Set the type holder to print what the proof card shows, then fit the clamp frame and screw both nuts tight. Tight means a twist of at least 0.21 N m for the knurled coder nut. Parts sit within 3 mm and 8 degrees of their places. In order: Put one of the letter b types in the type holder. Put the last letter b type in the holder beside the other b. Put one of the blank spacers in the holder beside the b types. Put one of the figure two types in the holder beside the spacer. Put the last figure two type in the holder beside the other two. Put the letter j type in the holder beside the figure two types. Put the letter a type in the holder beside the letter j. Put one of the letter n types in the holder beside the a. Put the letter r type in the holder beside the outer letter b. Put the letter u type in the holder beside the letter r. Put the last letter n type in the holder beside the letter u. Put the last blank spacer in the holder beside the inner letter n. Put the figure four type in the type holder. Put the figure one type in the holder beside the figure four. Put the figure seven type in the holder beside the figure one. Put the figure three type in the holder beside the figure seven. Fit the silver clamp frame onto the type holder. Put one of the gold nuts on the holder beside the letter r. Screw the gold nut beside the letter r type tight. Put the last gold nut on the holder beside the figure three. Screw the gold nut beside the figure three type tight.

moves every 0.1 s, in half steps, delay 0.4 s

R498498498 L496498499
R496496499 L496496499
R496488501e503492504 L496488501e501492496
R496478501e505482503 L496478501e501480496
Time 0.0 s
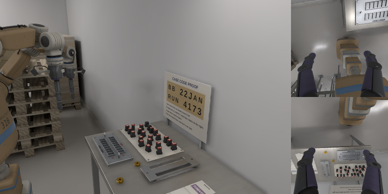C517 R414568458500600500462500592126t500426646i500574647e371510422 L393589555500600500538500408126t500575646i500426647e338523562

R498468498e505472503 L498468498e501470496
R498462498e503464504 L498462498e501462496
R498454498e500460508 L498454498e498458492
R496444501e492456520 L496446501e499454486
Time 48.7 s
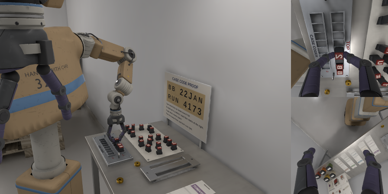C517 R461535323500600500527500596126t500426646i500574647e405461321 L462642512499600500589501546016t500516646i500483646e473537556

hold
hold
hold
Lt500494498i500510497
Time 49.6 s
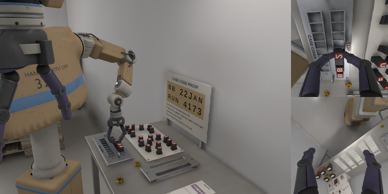C517 R461534323500600500527500596126t500426646i500574647e405461321 L462644512499600500589501545018t500516646i500482647e473538555

Lt500502500
hold
L498484500
L498458500t500501500e504474509
L520450510
L558466525500502500500
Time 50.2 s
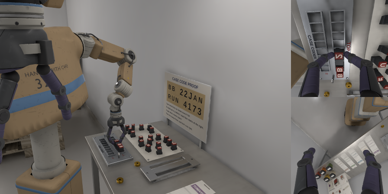C517 R461535323500600500527500596126t500426646i500574647e405461321 L462644512499600500589501545024t500520646i500479647e473538555

L587484536500506500500
L598494540500508500500
L600496542502508500500
L600496542502508500500
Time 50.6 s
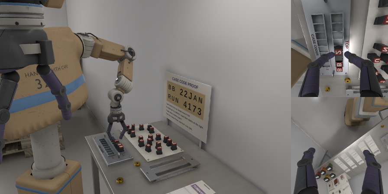C517 R461535323500600500527500596126t500426646i500574647e405461321 L466637513500600500589501545025t500521646i500479647e472531559

L600496542500508498500
L600496542500508498500
L593498539502508498500e535494471
L587498536502506498500e538500466
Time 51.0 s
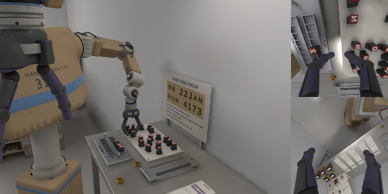C517 R461534323500600500527500596126t500426646i500574647e405461321 L487636523499600500592501540026t500521646i500479647e472528559

L575502530502504498500
L555510522502504498500
L536516515
L514518508
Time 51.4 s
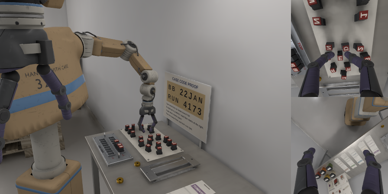C517 R461534323500600500527500596126t500426646i500574647e405461321 L506636531499600499594501535026t500521646i500479647e476527556

L500514502
hold
hold
L498496498
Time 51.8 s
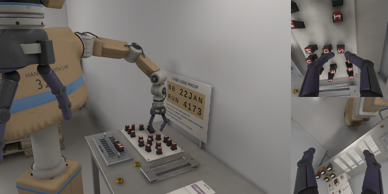C517 R461534323500600500527500596126t500426646i500574647e405461321 L519638536500600500595500532026t500521646i500479647e482529549

hold
hold
L499496496
L499498494
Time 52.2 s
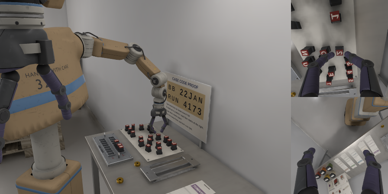C517 R461534323500600500527500596126t500426646i500574647e405461321 L520640537500600500595500533026t500521646i500479647e482531548

L499506496
L498516498
L498518498
L498514498
L498510500
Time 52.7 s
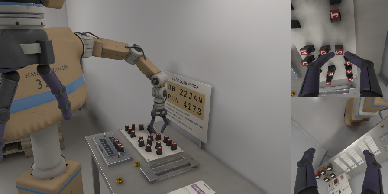C517 R461534323500600500527500596126t500426646i500574647e405461321 L520641536500600500595500533026t500521646i500479647e483531548

L498506500
hold
hold
hold
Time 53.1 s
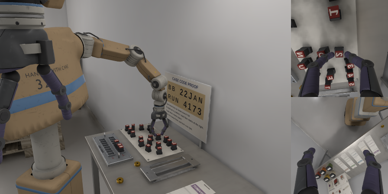C517 R461534323500600500527500596126t500426646i500574647e405461321 L520645536500600500595500533026t500521646i500479647e484533546

hold
Lt500494500i500505500
hold
Lt500494500i500506500
Lt500497499i500504499
Lt500493497i500512496
Lt500488495i500519492
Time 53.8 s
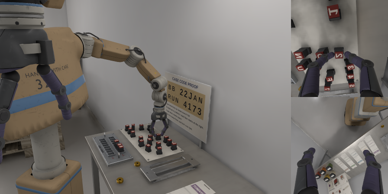C517 R461534323500600500527500596126t500426646i500574647e405461321 L520646536500600500595500533023t500520646i500480647e484534546

L498494498t500487494i500520491
L498476498t500486494i500521491
L496456499
L483434495500498502500
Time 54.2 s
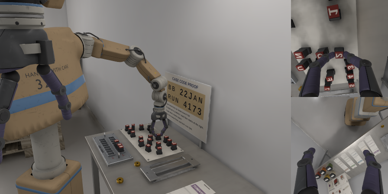C517 R461534323500600500527500596126t500426646i500574647e405461321 L520646536500600500595500533017t500516646i500482647e484534546

L466424490
L435444480500496500500
L405472472500494500500
L390490467498494502500
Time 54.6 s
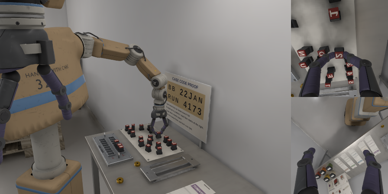C517 R461534323500600500527500596126t500426646i500574647e405461321 L520640536500600500594499533016t500516646i500483647e482529550

L388496467498492502500
L388498467498492502500
L388498467500492502500e480500514
L390498467500492500500e487502509
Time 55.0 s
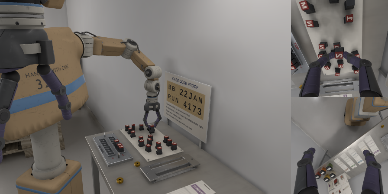C517 R461534323500600500527500596126t500426646i500574647e405461321 L504630531501600501593499536016t500516646i500483647e472525560

L390498467498494500500
L398504469498494502500
L411512475
L444528483
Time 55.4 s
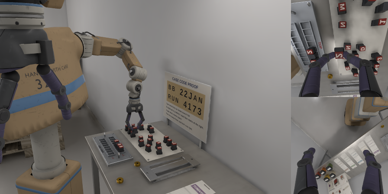C517 R461534323500600500527500596126t500426646i500574647e405461321 L480630524501600501591499542016t500516646i500483647e466525563

L476540494
L494538499
L498524500
L498508502
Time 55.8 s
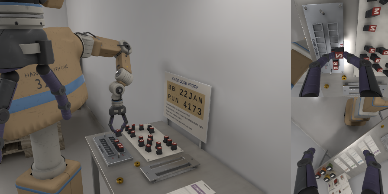C517 R461534323500600500527500596126t500426646i500574647e405461321 L461632517500600500589500545016t500516646i500483647e467530562

L498500500
hold
hold
L500498500500498500500
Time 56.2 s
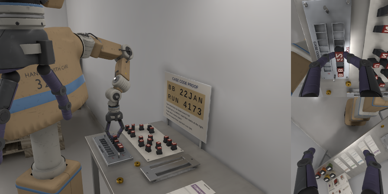C517 R461535323500600500527500596126t500426646i500574647e405461321 L459639517500600500589500545016t500516646i500483647e468533560

hold
hold
hold
hold
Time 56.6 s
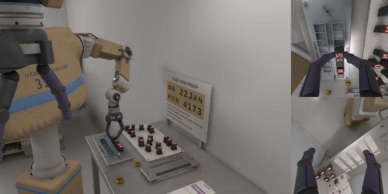C517 R461534323500600500527500596126t500426646i500574647e405461321 L460640517500600500589500545016t500516646i500483647e468533560

hold
L498500498
L498502498
L498506500
L496506501
L496506501
L498506500
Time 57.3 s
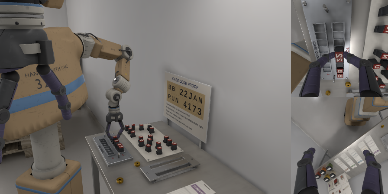C517 R461534323500600500527500596126t500426646i500574647e405461321 L460640517500600500589500545016t500516646i500483647e468534560

L498508498
L498506498
hold
L498498500
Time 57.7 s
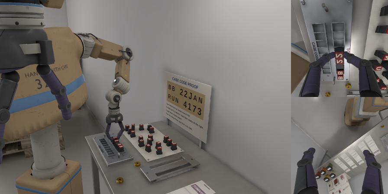C517 R461534323500600500527500596126t500426646i500574647e405461321 L460642517500600500589500545016t500516646i500483647e469535560

hold
hold
Lt500493497i500511496
Lt500500499i500501500
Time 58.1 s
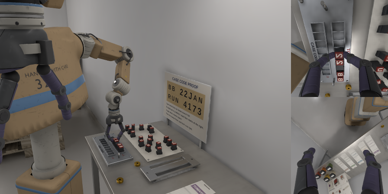C517 R461534323500600500527500596126t500426646i500574647e405461321 L460643517500600500589500545016t500516646i500483647e469535559

Lt500502500i500498500
Lt500504500i500496500
Lt500506500i500495499
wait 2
Li500499500
L498484500
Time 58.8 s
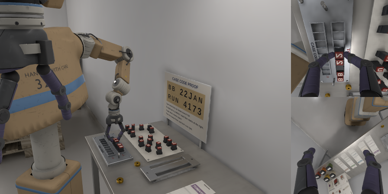C517 R461534323500600500527500596126t500426646i500574647e405461321 L460643517500600500589500545023t500520646i500480647e469535559

L498460500
L506456521500490500500
L521470555500474500500
L532484581500456500500
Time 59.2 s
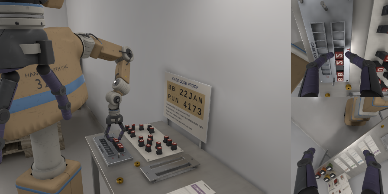C517 R461534323500600500527500596126t500426646i500574647e405461321 L460643517500600500589500545030t500524646i500477646e469535559

L536494591500446500500
L538498592500438500500
L540498590500432500500
L538496590502430500500
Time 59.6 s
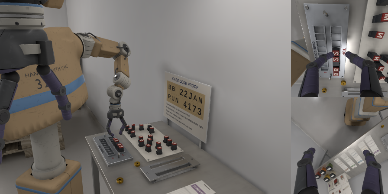C517 R461535323500600500527500596126t500426646i500574647e405461321 L463636525499600500582500557030t500524646i500477646e458526567

L538496590502432498500
L535498587502440498500
L530500580502450500500
L524504562502464500500
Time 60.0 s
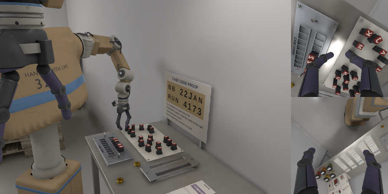C517 R461534323500600500527500596126t500426646i500574647e405461321 L471636545499600499546501589030t500524646i500477646e449521571

L519512545502476500500
L512516528502484500500
L502516512500492498500
L498512502
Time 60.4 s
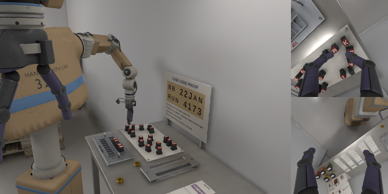C517 R461534323500600500527500596126t500426646i500574647e405461321 L478636563500600500506500600030t500524646i500477646e448521572

L496504501502500500500
hold
hold
hold
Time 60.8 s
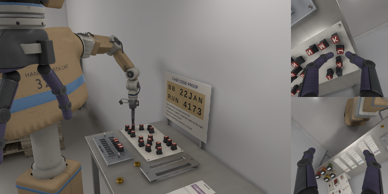C517 R461534323500600500527500596126t500426646i500574647e405461321 L481640569500600499495501600030t500524646i500477646e451522571

hold
L500506500
L500516500
L498520500
L496518499
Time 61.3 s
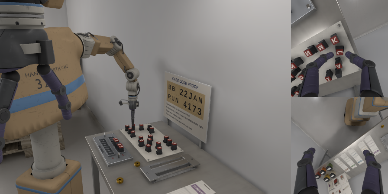C517 R461534323500600500527500596126t500426646i500574647e405461321 L481640569500600500496500600030t500524646i500477646e452523570

L498514498
L498510498
hold
hold
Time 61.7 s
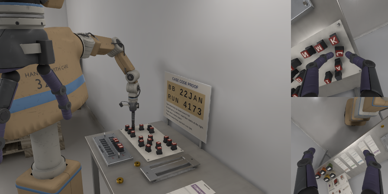C517 R461534323500600500527500596126t500426646i500574647e405461321 L481644569500600500496500600030t500524646i500477646e455525569

hold
hold
Lt500496500i500504500
hold
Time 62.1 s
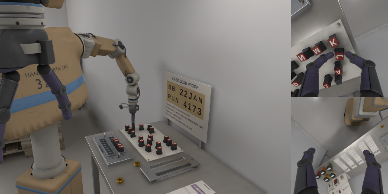C517 R461534323500600500527500596126t500426646i500574647e405461321 L481647569500600500496500600030t500524646i500477646e456526568

Lt500496500i500504500
Lt500496500i500504500
Lt500496500i500504500
Lt500496500i500504500
Lt500498499i500504499
Lt500493497i500511496
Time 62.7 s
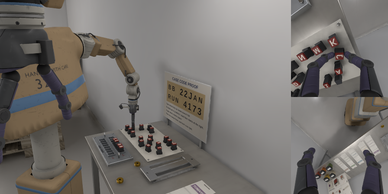C517 R461534323500600500527500596126t500426646i500574647e405461321 L481647569500600500496500600020t500518646i500481646e456526568

Lt500488495i500518492
Lt500488495i500518492
L498494498t500487495i500519492
L498478498i500518493
L497458496500502500500
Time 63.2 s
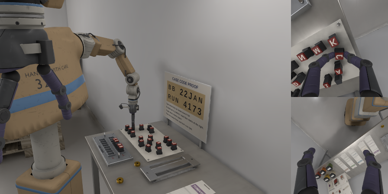C517 R461534323500600500527500596126t500426646i500574647e405461321 L481647569500600500496500600017t500517646i500483646e456526568

L491442485500510500500
L482434469500520500500
L466454439500538500500
L451480414500556500500
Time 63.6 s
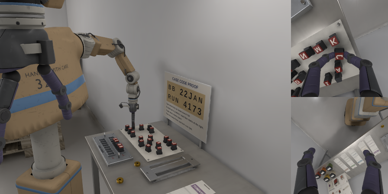C517 R461534323500600500527500596126t500426646i500574647e405461321 L481642569500600500496500600016t500516645i500483646e453524570

L446492403498570500500
L446496403498576502500
L444498401500578502500
L444498401500576500500
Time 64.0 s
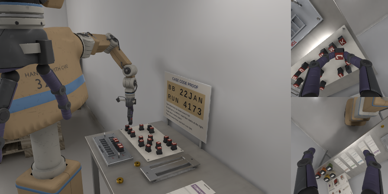C517 R461534323500600500527500596126t500426646i500574647e405461321 L475633556501600501524499597016t500516645i500483646e446519572

L447500408498566500500
L454506421498550500500e554534475
L469520445498532500500e551536470
L484530469498516500500
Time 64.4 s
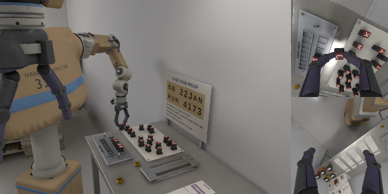C517 R461534323500600500527500596126t500426646i500574647e405461321 L464633535500600501573499568016t500516645i500483646e451522571

L489530486498506500500
L495522497500502500500
L496510501
hold
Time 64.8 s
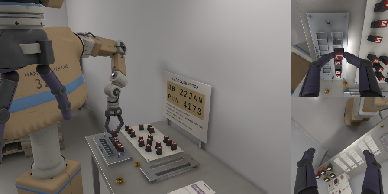C517 R461535323500600500527500596126t500426646i500574647e405461321 L457636523500600500588500547016t500516645i500483646e459528567

L498498500
hold
hold
hold
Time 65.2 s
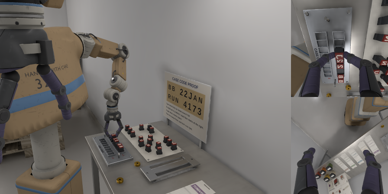C517 R461534323500600500527500596126t500426646i500574647e405461321 L457641522500600500589500545016t500516645i500483646e462532564

L498500500502500500500
L498504500
L498506500
L498506500
L498506500
L498506500
L498506500
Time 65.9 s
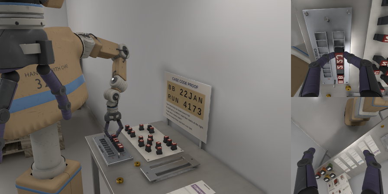C517 R461534323500600500527500596126t500426646i500574647e405461321 L457641522500600501589500545016t500516645i500483646e463532564

hold
hold
L498498498
hold
